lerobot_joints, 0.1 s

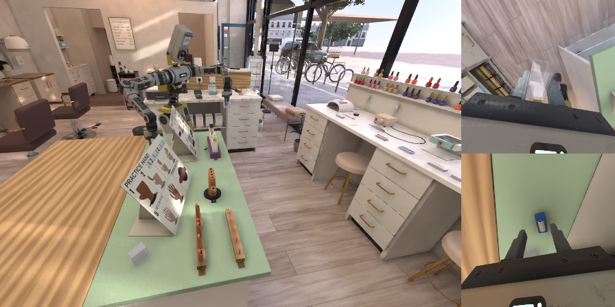R joints 99 102 -130 86 -90 59 19, 238 -601 55, 0 0 -100, 56 83 0, 48. L joints 95 37 -105 97 93 -78 52, 459 153 182, 0 0 -100, -13 -99 0, 33. Torso joints 458. Base. Camera 1138 -1505 696, -31 81 -51, 93 37 2
{"right_j1.pos": 99.4, "right_j2.pos": 102.3, "right_j3.pos": -129.8, "right_j4.pos": 86.4, "right_j5.pos": -90.4, "right_j6.pos": 59.3, "right_j7.pos": 18.8, "right_grip.pos": 44, "left_j1.pos": 95.3, "left_j2.pos": 37.0, "left_j3.pos": -104.8, "left_j4.pos": 97.4, "left_j5.pos": 92.8, "left_j6.pos": -78.0, "left_j7.pos": 52.1, "left_grip.pos": 30, "t1.pos": 457.8, "forward.pos": 0.0, "left.pos": 0.0, "turn_left.pos": 0.0}

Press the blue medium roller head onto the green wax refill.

{"right_j1.pos": 98.9, "right_j2.pos": 100.8, "right_j3.pos": -131.4, "right_j4.pos": 86.1, "right_j5.pos": -89.8, "right_j6.pos": 57.4, "right_j7.pos": 20.2, "right_grip.pos": 44, "left_j1.pos": 95.3, "left_j2.pos": 37.0, "left_j3.pos": -104.8, "left_j4.pos": 97.4, "left_j5.pos": 92.8, "left_j6.pos": -78.0, "left_j7.pos": 52.1, "left_grip.pos": 0, "t1.pos": 457.8, "forward.pos": -0.1, "left.pos": 0.0, "turn_left.pos": 0.0}
